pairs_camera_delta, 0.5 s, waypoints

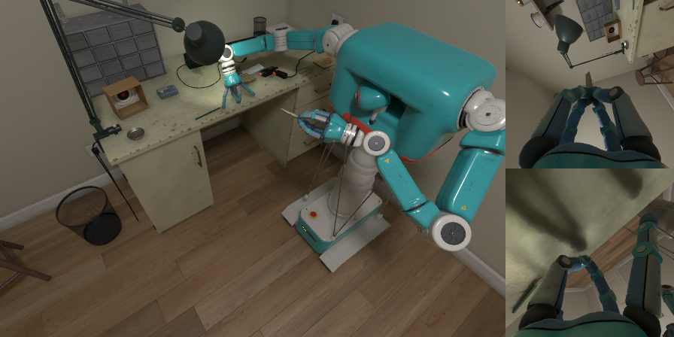R -66 -317 1258, 28 87 41, 49 24 -84, 0, tips 0 -8 122, 85 0 118, 0 0 120, -81 0 119. L 145 -147 792, -89 -36 26, 16 28 95, 4, tips 0 8 122, 5 0 122, 0 -9 123, -5 0 123. Camera 1540, 1 -64 -77

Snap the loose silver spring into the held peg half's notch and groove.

R: position x=+8 y=+9 z=-7 thumb thumb_x=+0 thumb_y=+8 thumb_z=-5 index index_x=+0 index_y=+0 index_z=+0 middle middle_x=+0 middle_y=-9 middle_z=-7 ring ring_x=+5 ring_y=+0 ring_z=+2 | L: position x=+0 y=+0 z=+0 rotation rx=-0.4 ry=+0.0 rz=+0.5 grip=-4 thumb thumb_x=+0 thumb_y=-25 thumb_z=-19 index index_x=-28 index_y=-1 index_z=-24 middle middle_x=-1 middle_y=+35 middle_z=-32 ring ring_x=+32 ring_y=-1 ring_z=-30
